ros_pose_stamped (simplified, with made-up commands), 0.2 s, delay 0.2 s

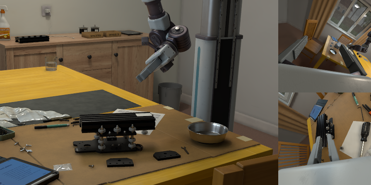R 284 -611 181, 27 -82 -51, -88 1 -48, 17. L 602 87 360, 29 -95 -7, -93 -30 23, 104. Camera 1568 -1296 521, -85 45 -26, 46 89 3
right_pose: {position: {x: 0.2840, y: -0.6112, z: 0.1811}, orientation: {x: 0.524, y: -0.693, z: 0.468, w: 0.160}}
right_gripper: {position: 0.0172}
left_pose: {position: {x: 0.6023, y: 0.0874, z: 0.3601}, orientation: {x: 0.635, y: -0.364, z: 0.498, w: 0.466}}
left_gripper: {position: 0.1040}

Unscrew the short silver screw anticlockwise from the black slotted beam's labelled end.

right_pose: {position: {x: 0.3274, y: -0.6078, z: 0.1561}, orientation: {x: 0.329, y: -0.766, z: 0.524, w: 0.173}}
left_pose: {position: {x: 0.6027, y: 0.0871, z: 0.3592}, orientation: {x: 0.635, y: -0.364, z: 0.498, w: 0.466}}
